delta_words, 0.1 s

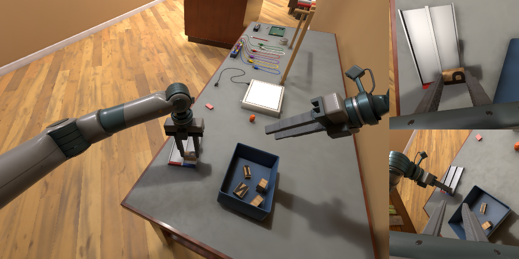R 226 377 331, -62 72 30, 78 62 12, 37. L -14 589 405, 12 99 -9, 98 -13 -15, 49. Camera 648, 1 74 67, 100 -1 0

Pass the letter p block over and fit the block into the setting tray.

R right 0 L down 5 away 1 ccw 1 close 10
